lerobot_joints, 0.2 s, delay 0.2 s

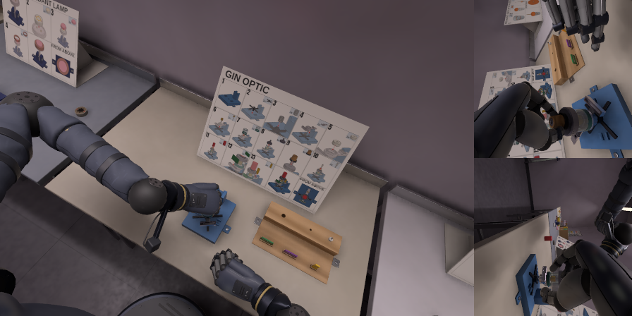R joints 68 62 -112 129 -16 2 17, 363 -58 984, 58 48 -66, -46 86 22, 17, tips 15 24 124, 15 70 125, 6 44 74, -10 40 66, -21 39 60. L joints 75 43 -99 132 23 -63 30, 451 66 1019, 47 19 -86, -42 91 -3, 7, tips 15 -30 124, 15 -60 126, 7 -44 70, -10 -40 62, -21 -40 55. Torso joints 804. Camera 216 -89 1647, 53 22 -82, 53 -84 12
{"right_j1.pos": 68.4, "right_j2.pos": 61.7, "right_j3.pos": -112.0, "right_j4.pos": 128.6, "right_j5.pos": -15.6, "right_j6.pos": 1.5, "right_j7.pos": 17.4, "right_grip.pos": 18, "right_thumb_x.pos": 15.3, "right_thumb_y.pos": 24.4, "right_thumb_z.pos": 124.0, "right_index_x.pos": 15.5, "right_index_y.pos": 69.6, "right_index_z.pos": 125.1, "right_middle_x.pos": 6.0, "right_middle_y.pos": 43.7, "right_middle_z.pos": 73.9, "right_ring_x.pos": -9.8, "right_ring_y.pos": 40.2, "right_ring_z.pos": 65.7, "right_little_x.pos": -21.5, "right_little_y.pos": 39.1, "right_little_z.pos": 59.5, "left_j1.pos": 74.6, "left_j2.pos": 43.3, "left_j3.pos": -98.8, "left_j4.pos": 132.1, "left_j5.pos": 23.2, "left_j6.pos": -62.9, "left_j7.pos": 29.9, "left_grip.pos": 7, "left_thumb_x.pos": 15.3, "left_thumb_y.pos": -29.9, "left_thumb_z.pos": 124.2, "left_index_x.pos": 15.4, "left_index_y.pos": -60.2, "left_index_z.pos": 125.8, "left_middle_x.pos": 6.7, "left_middle_y.pos": -43.7, "left_middle_z.pos": 69.5, "left_ring_x.pos": -9.9, "left_ring_y.pos": -40.1, "left_ring_z.pos": 61.5, "left_little_x.pos": -20.9, "left_little_y.pos": -40.2, "left_little_z.pos": 55.2, "t1.pos": 804.0}

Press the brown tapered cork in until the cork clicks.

{"right_j1.pos": 60.5, "right_j2.pos": 47.7, "right_j3.pos": -108.3, "right_j4.pos": 119.5, "right_j5.pos": -23.5, "right_j6.pos": -4.1, "right_j7.pos": 8.8, "right_grip.pos": 13, "right_thumb_x.pos": 14.9, "right_thumb_y.pos": 28.6, "right_thumb_z.pos": 124.2, "right_index_x.pos": 15.5, "right_index_y.pos": 63.9, "right_index_z.pos": 125.3, "right_middle_x.pos": 5.9, "right_middle_y.pos": 43.7, "right_middle_z.pos": 73.6, "right_ring_x.pos": -9.8, "right_ring_y.pos": 40.7, "right_ring_z.pos": 65.8, "right_little_x.pos": -21.3, "right_little_y.pos": 39.1, "right_little_z.pos": 58.9, "left_j1.pos": 74.7, "left_j2.pos": 43.3, "left_j3.pos": -98.7, "left_j4.pos": 132.2, "left_j5.pos": 23.4, "left_j6.pos": -63.1, "left_j7.pos": 29.9, "left_grip.pos": 0, "left_thumb_x.pos": 16.4, "left_thumb_y.pos": -46.6, "left_thumb_z.pos": 119.3, "left_index_x.pos": 18.2, "left_index_y.pos": -42.9, "left_index_z.pos": 119.7, "left_middle_x.pos": 6.7, "left_middle_y.pos": -43.8, "left_middle_z.pos": 64.8, "left_ring_x.pos": -9.8, "left_ring_y.pos": -41.0, "left_ring_z.pos": 57.2, "left_little_x.pos": -21.2, "left_little_y.pos": -41.0, "left_little_z.pos": 52.1, "t1.pos": 804.0}
